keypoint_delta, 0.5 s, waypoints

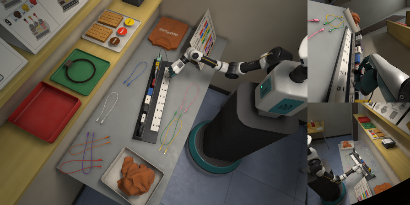R 151 1224 851, -52 86 4, -47 -24 -85, 5, tips 19 33 106, 19 59 108, 6 45 63, -10 43 56, -22 42 51. Base. Camera 1352, 2 89 45, 100 -2 0

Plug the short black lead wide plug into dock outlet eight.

R507538521414411524428421527t500508495i501490495m500500500r500500500l501500500 B500500500
